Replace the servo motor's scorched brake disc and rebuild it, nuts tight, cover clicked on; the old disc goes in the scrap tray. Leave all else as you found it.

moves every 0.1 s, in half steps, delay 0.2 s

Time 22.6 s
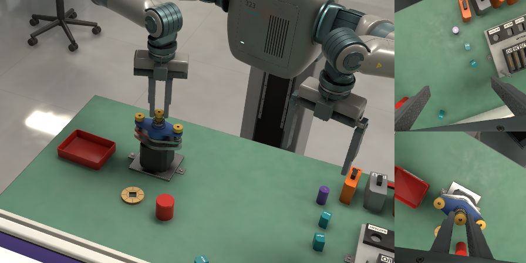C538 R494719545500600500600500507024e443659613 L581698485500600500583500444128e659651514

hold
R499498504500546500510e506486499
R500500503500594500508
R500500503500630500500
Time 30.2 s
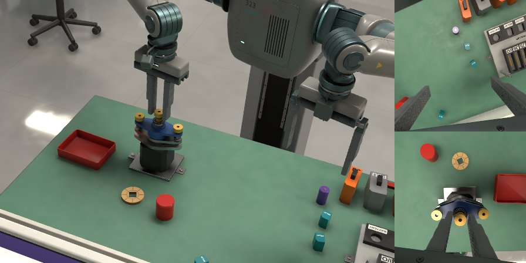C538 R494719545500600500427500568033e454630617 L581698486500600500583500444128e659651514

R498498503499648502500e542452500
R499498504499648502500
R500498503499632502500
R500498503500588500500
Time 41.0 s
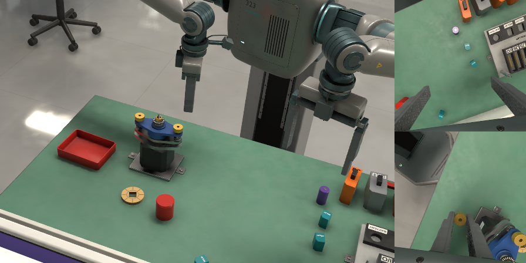C538 R514735571499600500475500403024e447643616 L581698486500600500583500444128e659651514

R505602511498598499500e506546467
R503588507498570499500
R501568506500542500500
R500546503
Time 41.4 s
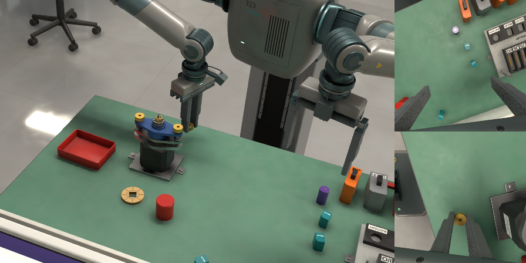C538 R515754573500600500425500434024e448650610 L581698485500600500583500444128e659651514

R500528503
hold
R500502503498500499518
hold
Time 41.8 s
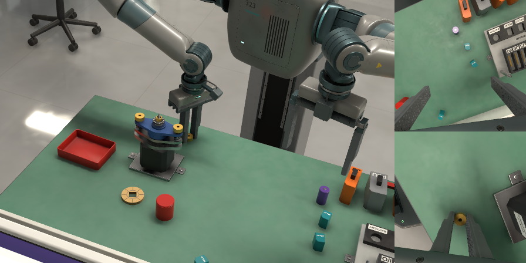C538 R515760573499600501419500441024e448655608 L581698486500600500583500444128e659651514

hold
R499498502
hold
hold
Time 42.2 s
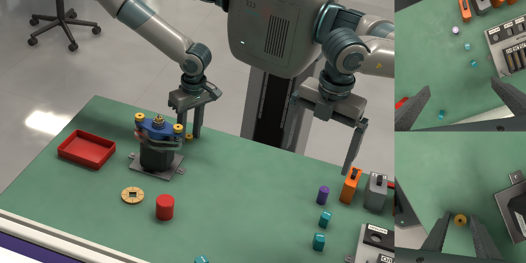C538 R515760573500600500420500441042e448655608 L581698485500600500583500444128e659651514

R499484502
R499466502499506502500
R500436500499522502500e503454517
R500412497500544500500e507438525
R495394489500578500500e510424531
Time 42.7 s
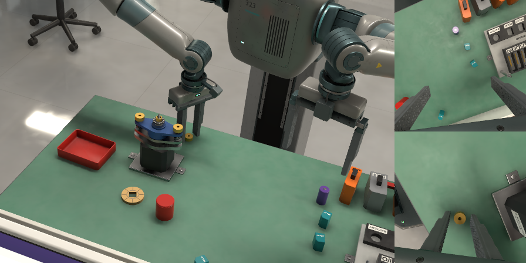C538 R515756573500600500417500444042e448652610 L581698485500600500583500444128e659651514

R495388482500608500500e516418533
R492388473500628500500e522416532
R492390465500636500500e531416529
R489394456500640500500e539418525
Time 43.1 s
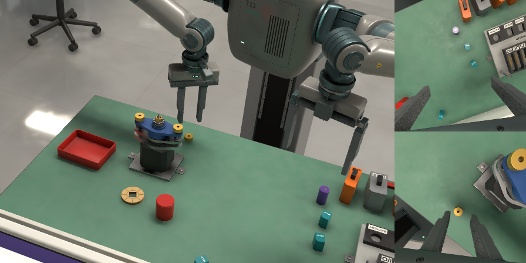C538 R515737570500600500400500498042e451637616 L581698486500600500583500444128e659651514

R487398449500640500500e545422519
R484406440500640500500e551430511
R480414430499640502500
R478434419499640502500
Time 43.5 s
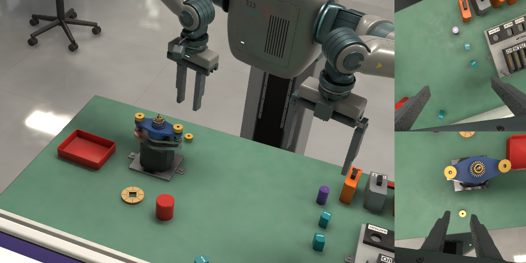C538 R512719561500600500433500574042e458623620 L581698486500600500583500444128e659651514

R477460414499638502500
R479502422497628500500
R481542436497614500500
R486570461499584502500
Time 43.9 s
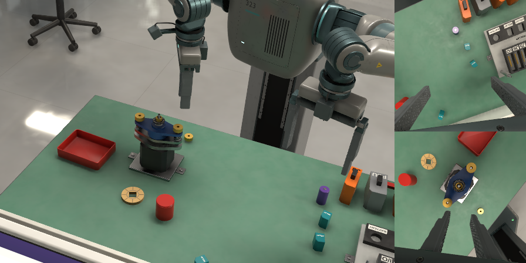C538 R509711546500600501510499599042e469616616 L581698485500600500583500444128e659651514

R492580480499552502500
R496568495499524502500
R499548502
R499524504498502499500
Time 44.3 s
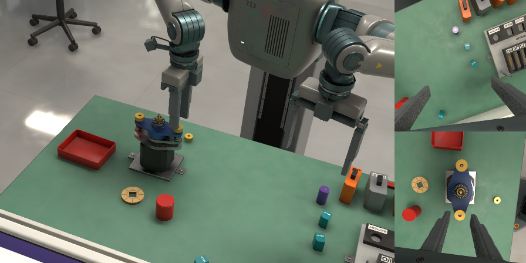C538 R507724540499600501548500588042e474619609 L581698485500600500583500444128e659651514

R501508506498500499460
R499500504498500499460
R500498503500500500475
hold
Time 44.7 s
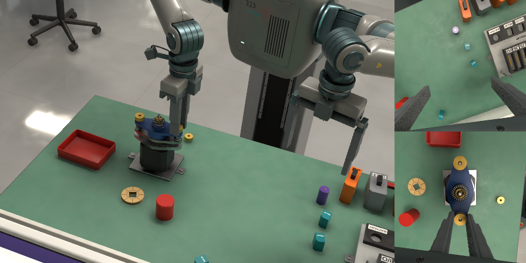C538 R507727540500600500549500587025e473620608 L581698486500600500583500444128e659651514

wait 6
R500498503500450500500
R500498503500400500500
R500498503500362500500
R500498503501352498500e454554492
R500498503501352498500
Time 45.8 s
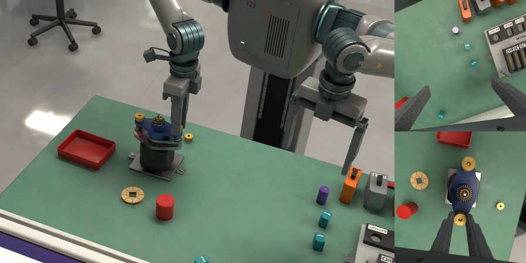C538 R507727540499600500516500599025e469624608 L581698485500600500583500444128e659651514

R502498501501352498500
R502498501501352498500
R502498501501352498500
R502498501501352498500e472550491
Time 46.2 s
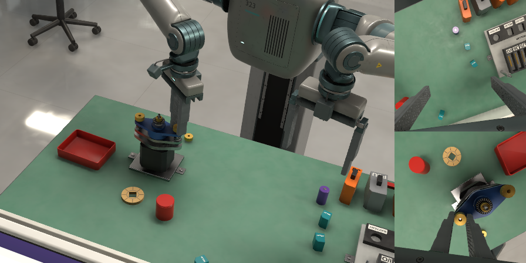C538 R507727540499600500433499574025e461633608 L581698486500600500583500444128e659651514

R502498501500352500500
R502498501500352500500
R502498501501352498500
R502498501501354498500e483544493
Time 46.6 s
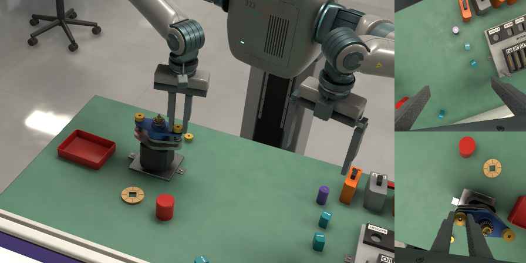C538 R507727540499600500400499493025e457641607 L581698486500600500583500444128e659651514

R502498501500356497500
R502498501500358497500
R502498501501360498500e489538492
R503498502501360498500
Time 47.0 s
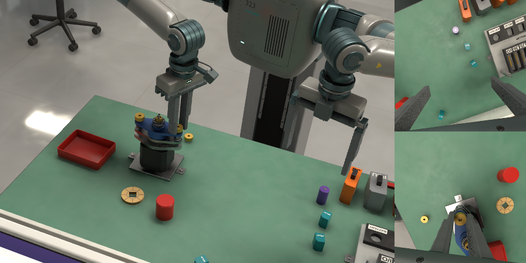C538 R507727540499600500442500419025e454648606 L581698486500600500583500444128e659651514

R503498502501360498500
R503498502501358498500e492534494
R503498502501358498500
R503498502501358498500
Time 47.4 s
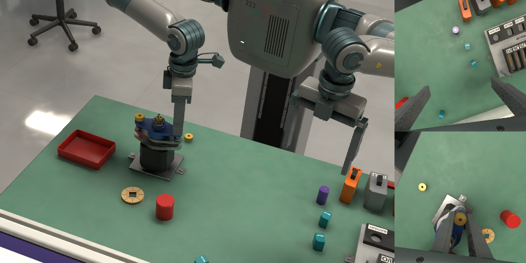C538 R507727540499600500523500403025e452653605 L581698485500600500583500444128e659651514

R503498502500360500500e499528492
R503498502500360500500
R503498502500358500500
R502498504502380501500
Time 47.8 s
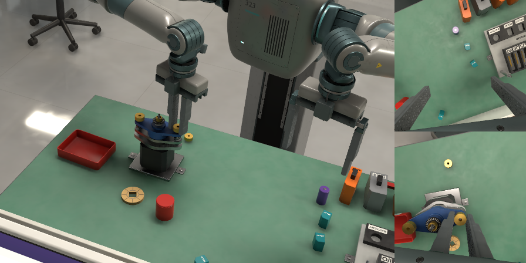C538 R507727540500600500589500454024e451658604 L581698485500600500583500444128e659652514

R502498504502424501500
R500498503500488500510
R500498503500558500508e503490500
R500498503500608500500
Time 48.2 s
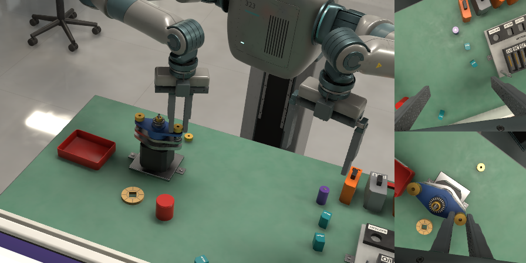C538 R507727540500600500599500515025e450661604 L581698485500600500583500444128e659652514

R500498503500632500500
R500500503500640500500e510474500
R499498502500640500500
R499498502499642502500
